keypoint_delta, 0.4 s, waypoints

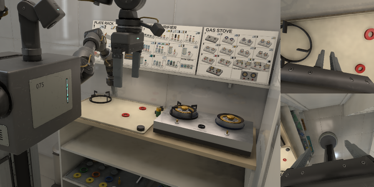R -27 153 623, 0 100 0, -34 0 -94, 110. L -162 534 1665, 13 98 13, 71 0 -70, 19. Base. Camera 631, 2 30 95, 100 -5 0

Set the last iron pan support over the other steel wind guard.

R498499500500499501500499501 L499500501500501499500501499 B434500500
